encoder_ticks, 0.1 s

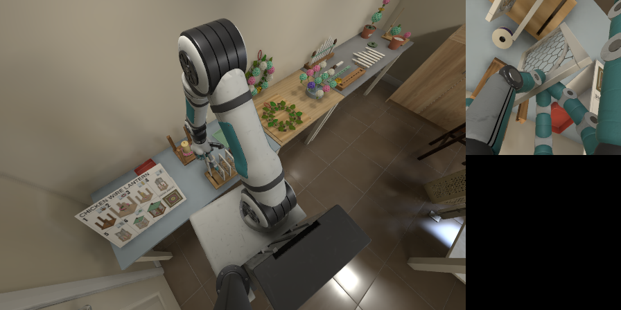R joints -5 31 127 0 22 -77, 464 37 275, 0 0 -100, 14 99 0, 4, tips 0 -10 146, 98 -32 141, 6 8 146, -6 9 146, -94 -30 144. Torso joints 897. Base. Camera -2 152 1067, 43 -27 -86, -53 -85 0
1990,2402,3489,2050,2302,1170,4,0,-10,146,98,-32,141,6,8,146,-6,9,146,-94,-30,144,897,0,0,2048

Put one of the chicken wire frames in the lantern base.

1986,2404,3443,2053,2343,1281,2,0,11,133,100,-33,140,-5,-7,134,5,-6,135,-94,-30,144,897,0,0,2048
